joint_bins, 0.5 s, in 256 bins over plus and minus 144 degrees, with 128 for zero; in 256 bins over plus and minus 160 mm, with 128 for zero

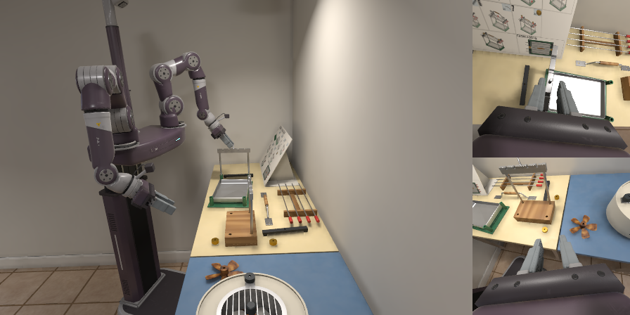R joints 58 23 55 92 -104 -51 -167, 355 -340 209, 59 47 -65, 62 -79 -1, 34. L joints 51 -12 71 117 140 35 4, 302 355 233, 60 14 -79, 24 -97 1, 26. Torso joints 849. Base. Camera 866 -1042 631, -34 89 -30, 94 34 -5

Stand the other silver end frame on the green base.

108 122 134 128 154 135 128 92 137 135 116 126 113 128 138 70 128 128 128 128
